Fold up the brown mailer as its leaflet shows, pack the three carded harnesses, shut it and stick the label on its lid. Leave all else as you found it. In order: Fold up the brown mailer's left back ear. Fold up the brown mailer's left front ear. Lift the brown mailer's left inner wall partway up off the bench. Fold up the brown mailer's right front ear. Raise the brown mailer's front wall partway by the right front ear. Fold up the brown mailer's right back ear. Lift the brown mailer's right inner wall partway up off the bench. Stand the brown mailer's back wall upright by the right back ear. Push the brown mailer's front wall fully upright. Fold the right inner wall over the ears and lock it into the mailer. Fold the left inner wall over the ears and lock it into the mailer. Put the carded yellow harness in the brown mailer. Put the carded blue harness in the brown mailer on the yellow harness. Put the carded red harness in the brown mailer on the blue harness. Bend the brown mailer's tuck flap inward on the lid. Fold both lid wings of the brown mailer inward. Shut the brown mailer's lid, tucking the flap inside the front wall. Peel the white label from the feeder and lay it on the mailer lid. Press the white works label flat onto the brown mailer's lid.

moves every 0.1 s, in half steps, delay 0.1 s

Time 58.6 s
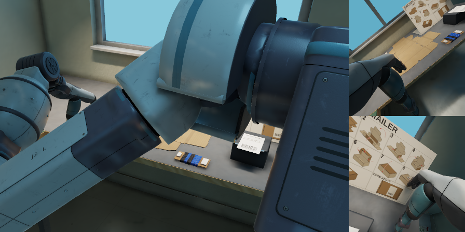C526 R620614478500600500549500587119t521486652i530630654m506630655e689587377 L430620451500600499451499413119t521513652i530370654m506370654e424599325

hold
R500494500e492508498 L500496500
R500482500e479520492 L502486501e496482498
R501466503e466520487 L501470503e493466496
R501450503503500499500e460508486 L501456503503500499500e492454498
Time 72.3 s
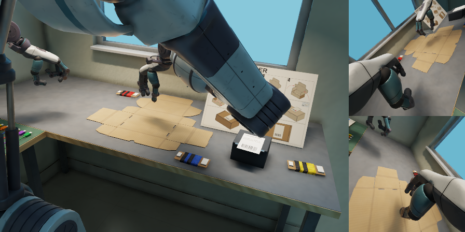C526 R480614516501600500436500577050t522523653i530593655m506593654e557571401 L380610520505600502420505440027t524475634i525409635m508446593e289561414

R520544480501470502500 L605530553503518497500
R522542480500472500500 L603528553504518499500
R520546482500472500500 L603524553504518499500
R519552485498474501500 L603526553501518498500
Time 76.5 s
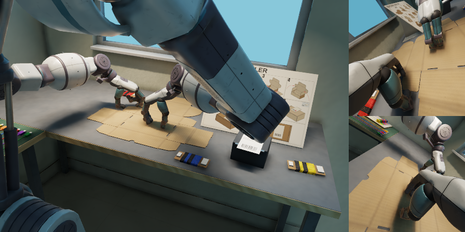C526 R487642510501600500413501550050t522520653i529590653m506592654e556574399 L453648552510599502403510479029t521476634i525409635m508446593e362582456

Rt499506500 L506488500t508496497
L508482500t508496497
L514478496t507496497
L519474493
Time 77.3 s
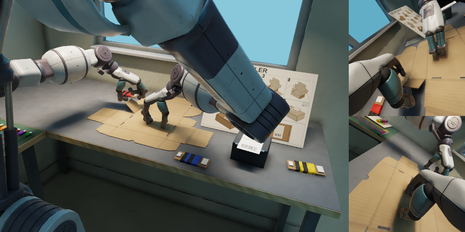C526 R487642510501600500413501550050t522520653i529590654m506592654e556574399 L456637551511599502403511479024t526472630i525409635m508446593e361581458

Rt499505499 L551484482t503501502
L556492483t500502503
Rt499503500i500501501 L552498486t496502502
Rt499504500 L550514487
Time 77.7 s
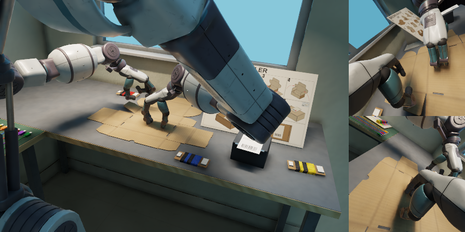C526 R487642510500600500413500550050t522521653i529590654m506592654e556574398 L466633547510599502403511479025t528473633i525409635m508446593e364581458

Rt499505500 L544528486t497501500
Ri500501500 L543532489
L539532490
Rt499505500 L535534491
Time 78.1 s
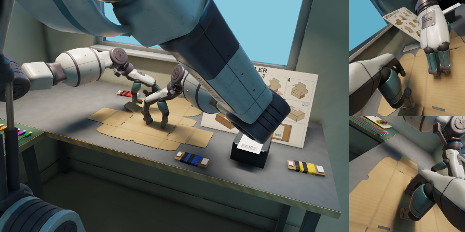C526 R487642510500600500413500550050t522520653i529590654m506592654e556574398 L475638544511599502403511479026t525474633i525409635m508446593e370583457

L527532493
L522530496
L512524499
L504516501
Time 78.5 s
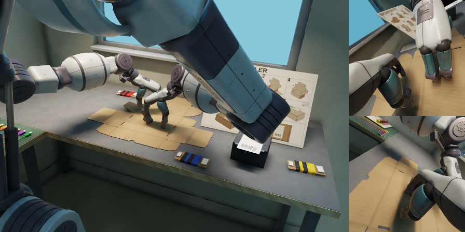C526 R487642510501600500413501550050t522520653i529590654m506592654e556574399 L480643542511599502403511479026t525474633i525409635m508446593e374584456

L495494505
L480470510
L459452517
L442452524
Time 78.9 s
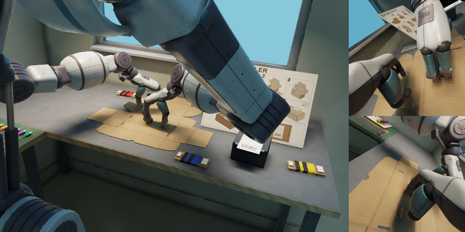C526 R487642510501600500413501550050t522520653i529590654m506592654e556574399 L478639543511599503403511479026t525474633i525409635m508446593e373584456

L445470525499508502500
L462496520499522504500
L482516517498534507500
L488524516498538509500
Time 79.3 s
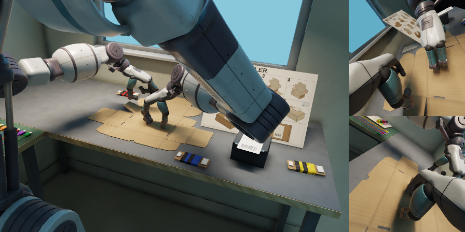C526 R487642510501600500413501550050t522520653i529590654m506592654e556574399 L468634547509600502401509488026t525474633i525409635m508446593e367581459

L488522516500538508500
L487524514500536508500
L487524514500536508500
L488522516501538510500
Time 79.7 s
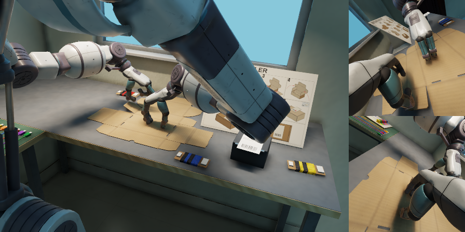C526 R487642510501600500413501550050t522520653i529590654m506592654e556574399 L465638549504600500401504514026t525474633i525409635m508446593e373575466

L491518513500530508500
L498510507497516505500
hold
hold
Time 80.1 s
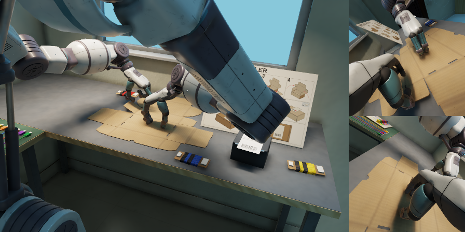C526 R487642510501600500413501550050t522520653i529590654m506592654e556574399 L463640550501600500405501531026t525474633i525409635m508446593e380569471

hold
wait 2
L501508502
L501510502
L501512502
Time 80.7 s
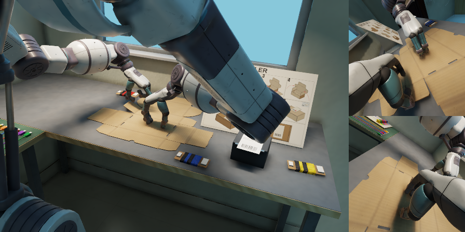C526 R487642510501600500413501550050t522520653i529590654m506592654e556574399 L463640550500600500405500530026t525474633i525409635m508446593e381569472

hold
hold
hold
L499464502500498500500
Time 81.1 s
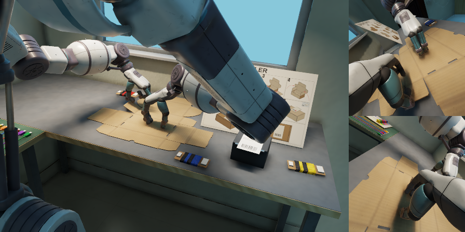C526 R487642510501600500413501550050t522520653i529590654m506592654e556574399 L463641550500600500405500530026t525474633i525409635m508446593e381569471

L497428503500496500500
R501532496 L486422508501486498500
L475456507498474494500
L469484508498466492500
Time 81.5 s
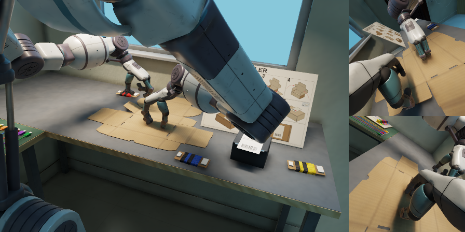C526 R487642510501600500413501550050t522520653i529590654m506592654e556574399 L463630551501600501404500527026t525474633i525409635m508446593e375568471

L469492508497464490500
L468494511497464490500e441522472
L467498509498464492500
L468508511500466492500
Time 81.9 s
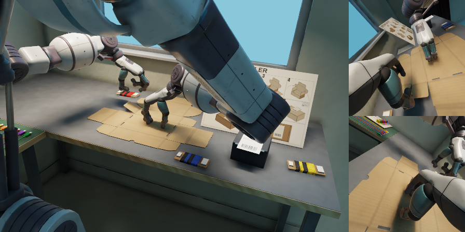C526 R487642510501600500413501550050t522520653i529590654m506592654e556574399 L456626552506600501400506503026t525474633i525409635m508446593e364573466

L472522510500468492500
L481556507498478494500
L491580505499488498500
L501568502
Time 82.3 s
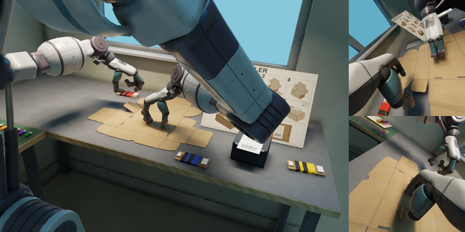C526 R487642510501600500413501550050t522520653i529590654m506592654e556574399 L451630553510599502402511482026t525474633i525409635m508446593e356578460

L503532503
hold
hold
hold
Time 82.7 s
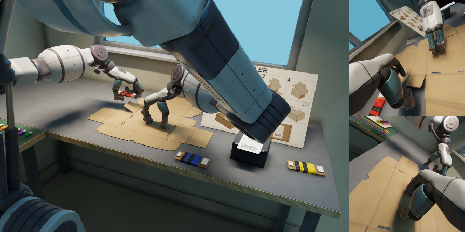C526 R487642510501600500413501550050t522520653i529590654m506592654e556574399 L451638553511599502403511480026t525474633i525409635m508446593e358580458

hold
L501530504
L505554503
L533554491
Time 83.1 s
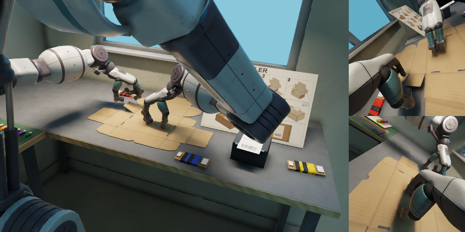C526 R487642510501600500413501550050t522520653i529590654m506592654e556574399 L451641553510599502403511480026t525474633i525409635m508446593e358580458

L560524484
L567486480
L552464484
L548460485
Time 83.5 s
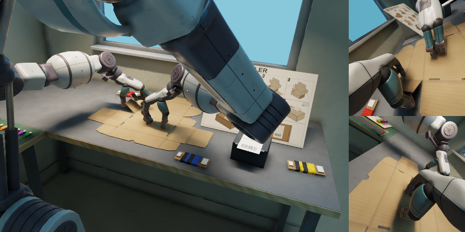C526 R487642510501600500413501550050t522521653i529590654m506592654e556574399 L461643550510599502403511480027t525474633i525409635m508446593e364582457

L552470484t499500500
L556482483
L556492483
L550508485
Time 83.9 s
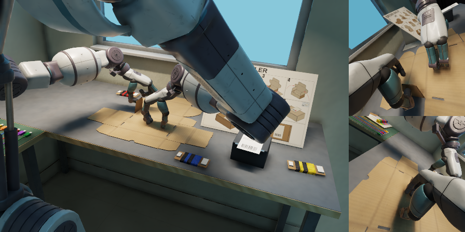C526 R487642510501600500413501550050t522520653i529590654m506592654e556574399 L471637546510599502403511480027t523475633i525409635m508446593e367582458

L544524488
L535532491t501500500
L531534492
L525530493
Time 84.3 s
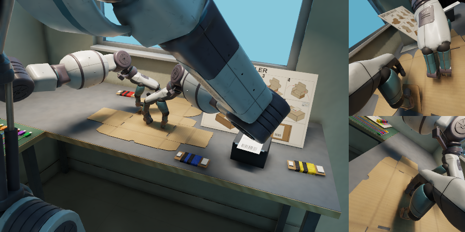C526 R487642510501600500413501550050t522520653i529590654m506592654e556574399 L479641543510599502403510480027t524475633i525409635m508446593e373584457

L518528497
L508518500
L501506504
L488480509
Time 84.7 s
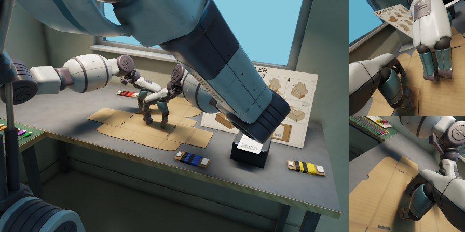C526 R487642510501600500413501550050t522520653i529590654m506592654e556574399 L482645542510599502403510480027t524475633i525409635m508446593e376585456

L471458514t500500499
L450450522
L441460526498502501500
L452484523499514502500
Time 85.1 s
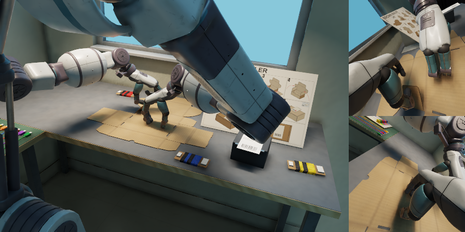C526 R487642510501600500413501550050t522521653i529590654m506592654e556574399 L475636544510599503403511480027t524475633i525409635m508446593e371583457

L470506520500528506500t500500501
L484522517500536508500
L488524518498538509500
L487524514498538509500
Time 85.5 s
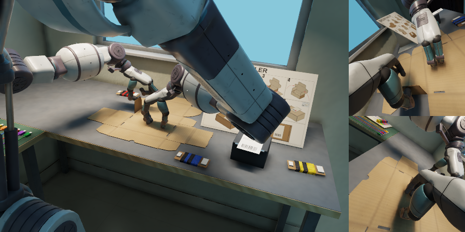C526 R487642510501600500413501550050t522520653i529590654m506592654e556574399 L468637548507600501400507499027t524475633i525409635m508446593e370578462

L485522514500538508500
L483522515501536510500
L487520514500534508500
L495514512500522506500
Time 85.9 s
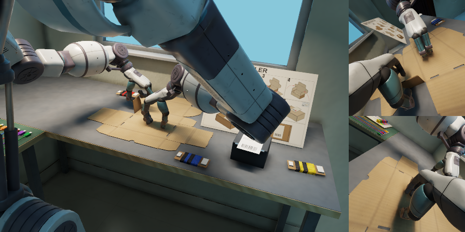C526 R487642510501600500413501550050t522520653i529590654m506592654e556574399 L465640550502600500403502524027t524475633i525409635m508446593e378572469

L498508507
L501504504499502502500
hold
L501504504
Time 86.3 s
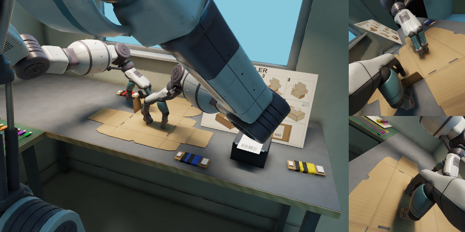C526 R487642510501600500413501550050t522520653i529590654m506592654e556574399 L464641551500600500405500531027t524475633i525409635m508446593e382569472

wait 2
L501504502t500498500i500502500
L501502502t500495500i501505500
L501502502t500495500
L501502502t500496500i501505500
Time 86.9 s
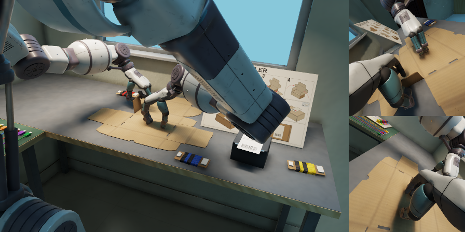C526 R487642510501600500413501550050t522520653i529590654m506592654e556574399 L464641550500600500405500531022t524472633i525412635m508446593e382569472

Li500505500
Lt500498500i500505500
Lt500498500i500505501
Lt500497500i501505501
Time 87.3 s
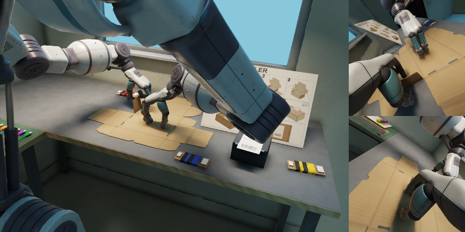C526 R487642510501600500413501550050t522520653i529590654m506592654e556574399 L464641550500600500405500531016t524468634i526418635m508446593e381569472

L501506504t500497500i501505500
Lt500496500i501506500
Lt500496500i501506500
L501504502i500505500
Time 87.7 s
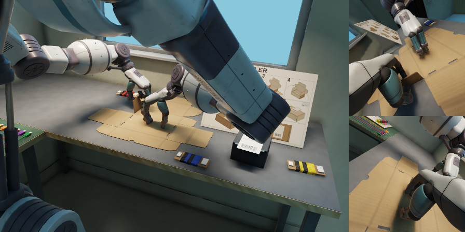C526 R487642510501600500413501550050t522520653i529590654m506592654e556574399 L464641550500600500405500531009t525464634i527425636m508446593e382569472

Lt499497500i500506500
Lt499496500i500506500
Lt500496500i501506500
R501528498 L501504504t500495499
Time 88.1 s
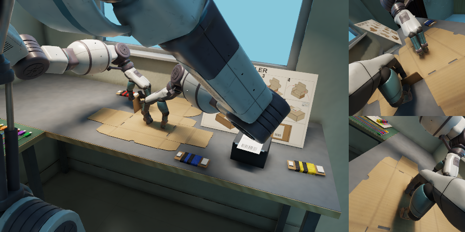C526 R487642510501600500413501550050t522520653i529590654m506592654e556574399 L464641550500600500405500531001t524460634i527432636m508446593e381569472

R501510498 Lt500495499
R501488498 Lt500495500
R499466498 Lt501500500i500501499
R498450499t500499500i501502500m500501500 Lt501495497i501508496m500500498
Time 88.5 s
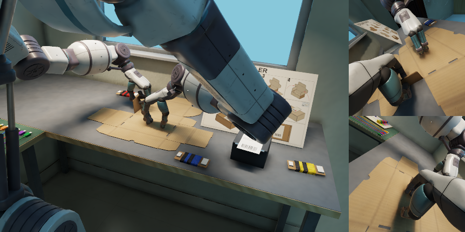C526 R487641510500600500413501550047t521524653i529591654m506592654e557574398 L464641551500600500405500531000t524455634i528434636m508446593e381569472

R492468494500498500500 Lt502488493i503514491m500501496
R482498486498496501500 L496508493t502483490i504517488
R476512486 L486508487500498500500i503515489m500500496
R476512488498496501500 L473506482500496500500t502482491i504517489m500500496
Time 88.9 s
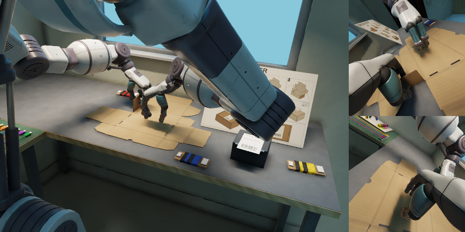C526 R485635509500600500412500548049t521523653i530593654m506593654e558572398 L464641550500600500405500531000t524455632i528436635m508447589e381569472

R478512487500496500500 L463504479498494501500m500500496
R477512485500496500500 L461504477498494501500m500500496
R477512485500496500500 L463504477498494501500i504517488m500500496
R478510489498496501500 L467504478500494500500
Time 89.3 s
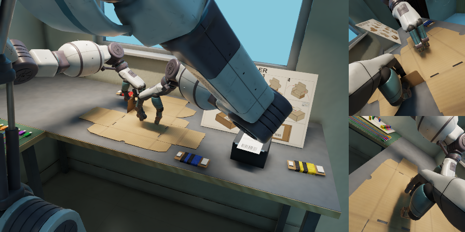C526 R481636507500600500411500546049t521523653i530593654m506593654e557574398 L457640547500600500404500527000t524454633i528437636m508446584e372572468

R485510491 L479504485499496498500m501500497
hold
L498504499498500501500m500499498
hold
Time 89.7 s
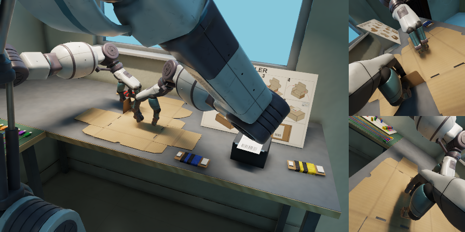C526 R478637506500600500411500545049t521523653i530593654m506593654e556574398 L454640544501600500403501525000t524454633i528437636m509446581e366575465

Lm500498498
hold
hold
R498504499 L498502494
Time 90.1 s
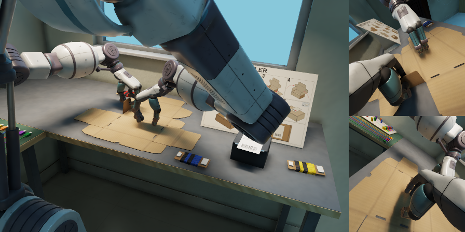C526 R479637506500600500411500545049t521523653i530593654m506593654e556574398 L453641544500600500403500525000t524454633i528437636m509444579e366575465

hold
hold
hold
R485508491500508500500 L499504498t502488494i503512492
R471516485500516500500 Lt501496499i501504498
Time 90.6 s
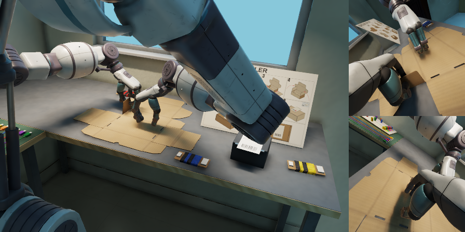C526 R478638506500600500411500545049t521523653i530593654m506593654e556574398 L453641544500600500403500525000t524454633i528437636m509444578e365575465

R473528484500514500500 Lt500501500i500499500
R488532493
R500534500 Lt500501500i500499500
R500534500 L500496500t500501500i500499500
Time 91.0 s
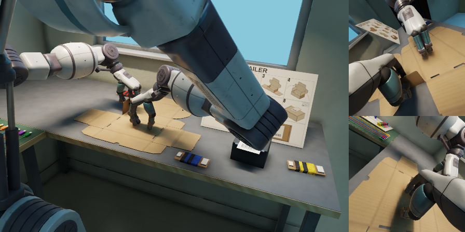C526 R474642504500600500414500552049t521523653i530593654m506593654e554577396 L453641544500600500403500525000t524456633i528435636m509444578e365575465

R501534498 L500474500t500503499i499497500e487490506
Rt499502500i499501501m500500501 L498450499t500508501i498491500m500501505
L484440486499498498500t500511501i498487499m500501507
Rm500501501 L470450465499496496500t500511501i498487499m499500507
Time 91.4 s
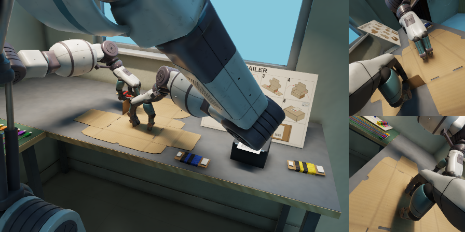C526 R474642504501600500414501552051t522521653i530592654m506593654e553577396 L453636543500600500403500525001t524459633i527431636m509444579e363573465

Rt499504500i499503501 L446472438498494494500t500510500i498488499m499500508
L433488420498494494500t500510500i499489500m500500507
L424502410496492493500t500509503i499491500m500501506
Rt500505501i500504502 L426502410496492493500t500505502
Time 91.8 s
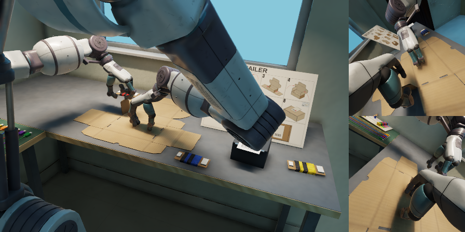C526 R474642504500600500414500552050t521521653i530591654m506592654e553578396 L444629531502600500402502521022t524473634i525415635m508445590e347577457

Rm500502501 L425502412496492493500t500501500
L427504412498494492500t501498498
R503536497t500505500i500505501 L425510412498494492500
Ri500505500 L430522417497492495500t500498499
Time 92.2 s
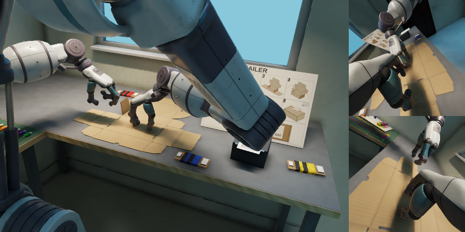C526 R474642504500600500414500552050t521522654i530591655m506594655e553578396 L429629513507600500402507516029t524477635i525410635m508446593e325579440

L455530448t500499499
Rt500505499i500505500 L483522482498498499500
Ri500505500
Rm501500500
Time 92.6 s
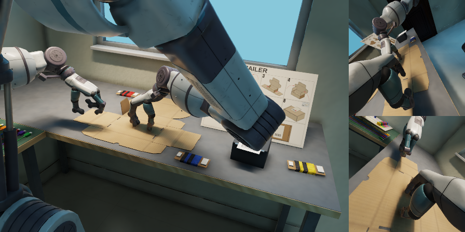C526 R474642504500600500414500552050t521522654i529592655m506594655e553578396 L420633500510599499401510512027t524475633i525410635m508446593e313578428

Ri500506500
Ri500506501m500499500
R499502504t500506499 L501502504
Rt500506500
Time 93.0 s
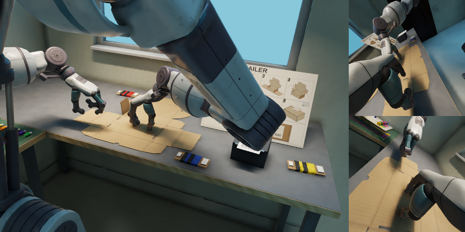C526 R474642504500600500414501552051t521522653i530593654m506594654e553578396 L420633501510599499401510513027t524475633i525410635m508446593e313578428

Rt500502500
R502504499t500497500i500500501 L499498502
Rt500496500i500498500
R503512495 L497520495
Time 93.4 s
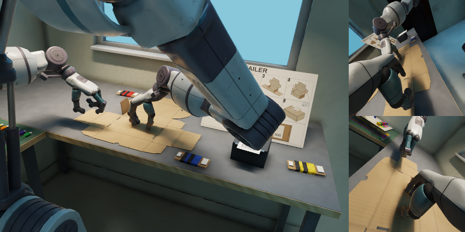C526 R474642505500600500414500552048t521526653i530597655m506593654e553578396 L420633502510599499401510513027t524475633i525410635m508446593e313578428

R504528493i500497499 L493554489
R506536490i500497499 L493570487
R506536490i500496499 L495548491
R506536490t500498501i500495500 L500516500
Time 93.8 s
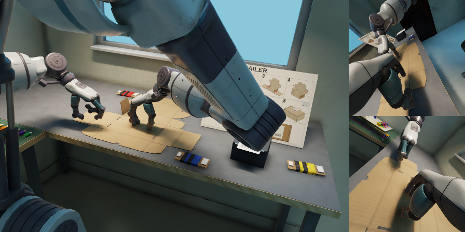C526 R474642504500600501414499552050t521524652i530597655m506593654e553578396 L419641499510599499401510513027t524475633i525410635m508446593e314580426

Ri500494500
Ri500493500
Rt501497501
Ri501492500
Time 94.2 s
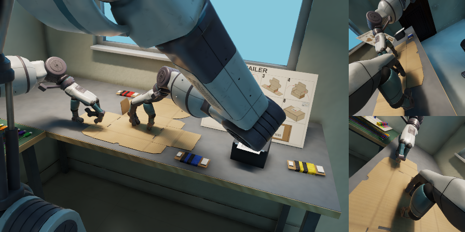C526 R474642504500600500415500552050t520525653i529597655m506593654e553578396 L419643499510599499401510513027t524475633i525410635m508446593e314581425

Ri501491499 L502498506
Rt502496501 L504496507
Ri501490499 L505496509
Rt503495502
Ri500492500
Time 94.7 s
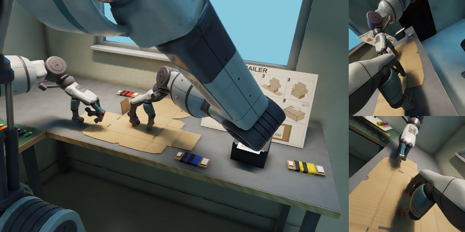C526 R474642504500600500415500552048t520525653i530593654m506593654e553578396 L419642499510599499401510513027t524475633i525410635m508446593e314581426

hold
Rt503494501i500495500
Rt504494501i500496500 L503502503
Rt504493501i500497500 L505514503
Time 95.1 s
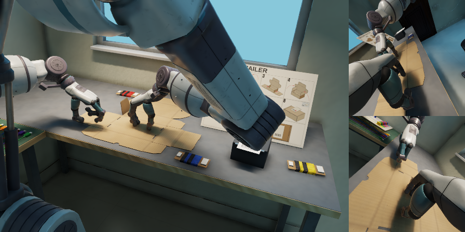C526 R474642504500600500414500552046t520525653i530590654m506593654e553578396 L419642500510599499401510513027t524475633i525410635m508446593e314581426

Ri500498500 L509528502500498500500
Rt504493501 L508538500
Ri500499500 L510538499
Rt505492501 L515524496
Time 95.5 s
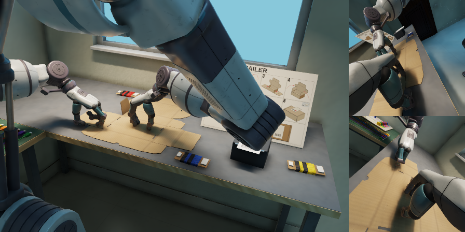C526 R474642504500600500414500552047t520525653i530590654m506593654e553578396 L420648499510599499401510512027t524475633i525410635m508446593e316582425

Ri499500500 L523512494
Ri499501500 L528510490
Rt505491501 L529510492
Rt506491501i500502501 L523510494t500500501
